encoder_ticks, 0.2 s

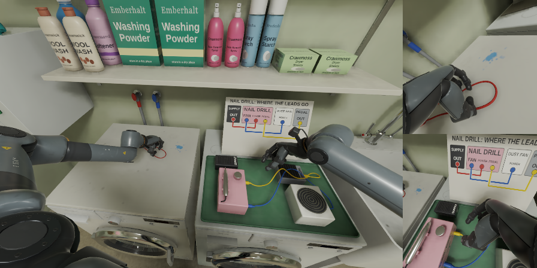R joints 45 63 -48 115 76 -63 64, 547 -101 161, -36 46 -81, 93 10 -35, 16, tips 17 24 124, 26 69 125, 6 44 75, -13 41 67. L joints 50 82 -93 90 28 -12 77, 593 437 -2, 5 -1 -100, -100 1 -5, 6, tips 17 -30 106, 25 -61 107, 6 -44 69, -13 -40 61. Torso joints 714. Base. Camera 129 26 626, 71 23 -66, 31 -95 0
2558,2768,1507,3362,2911,1333,2779,16,17,24,124,26,69,125,6,44,75,-13,41,67,2618,2982,987,3069,2362,1912,2920,6,17,-30,106,25,-61,107,6,-44,69,-13,-40,61,714,0,0,2048

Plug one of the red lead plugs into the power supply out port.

2558,2767,1507,3362,2911,1333,2779,16,17,23,123,26,69,125,6,44,74,-13,40,66,2613,2988,989,3116,2333,1917,2897,6,17,-30,107,25,-61,108,6,-44,68,-13,-41,61,714,0,0,2048
